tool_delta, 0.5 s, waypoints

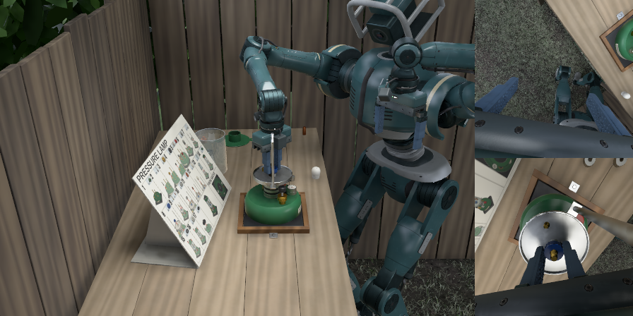R 73 719 1353, 0 100 1, 79 0 62, 29. L 372 549 1175, 0 100 0, -55 0 83, 110. Base. Camera 881, -2 45 89, 100 4 0

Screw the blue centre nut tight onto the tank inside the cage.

R499499500501500457515 L500500500
